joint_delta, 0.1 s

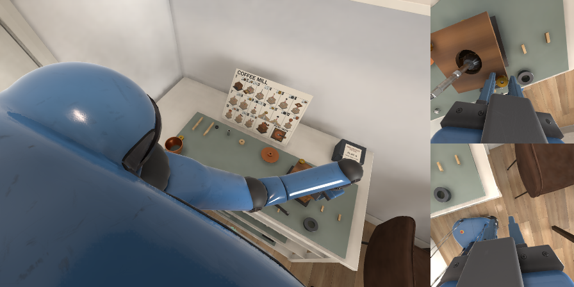R joints 40 -5 124 11 -108 -41, 366 -404 173, 26 2 -97, 9 -100 0, 28. L joints -35 34 64 0 -97 9, 536 -99 135, 0 0 -100, -43 -90 0, 31. Torso joints 730. Base. Camera 82 47 882, 40 37 -84, 67 -74 0

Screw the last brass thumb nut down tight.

L500500500499501770500 B500500500
